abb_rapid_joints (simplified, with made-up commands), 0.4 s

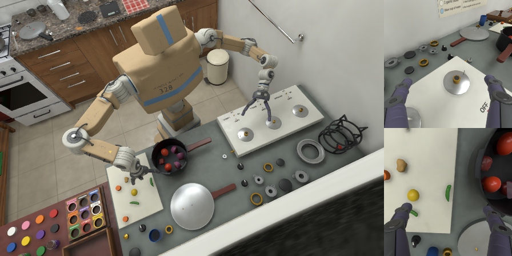R joints 109 62 -118 107 -76 4 58, 347 -419 925, 0 0 -100, 24 97 0, 126, tips 0 -74 146, 0 73 147. L joints 29 57 -19 100 -59 6 144, 472 271 985, 49 -69 -53, -82 -58 0, 126, tips 0 75 146, 0 -74 147. Torso joints 529. Base. Camera 757 -307 1970, -41 22 -88, 61 79 -8
T_ROB_R: MoveAbsJ [108.7,62.1,-118.1,107.5,-75.5,4.1,58.0], v10, fine, tool0;
T_ROB_R: g_MoveTo 126.1;
T_ROB_R: Set_thumb [0.0,-73.9,146.4];
T_ROB_R: Set_index [0.0,72.6,147.0];
T_ROB_L: MoveAbsJ [29.1,56.6,-18.9,100.0,-59.2,6.3,143.8], v10, fine, tool0;
T_ROB_L: g_MoveTo 126.1;
T_ROB_L: Set_thumb [0.0,74.5,146.0];
T_ROB_L: Set_index [0.0,-74.0,146.6];
Set_torso [529.0];
Set_base [0.0,0.0,0.0];

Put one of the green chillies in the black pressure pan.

T_ROB_R: MoveAbsJ [102.5,61.3,-118.8,105.0,-70.5,0.6,60.7], v100, fine, tool0;
T_ROB_R: g_MoveTo 96.9;
T_ROB_R: Set_thumb [0.0,-57.4,145.6];
T_ROB_R: Set_index [0.0,53.2,146.3];
T_ROB_L: Set_index [0.0,-74.1,146.5];
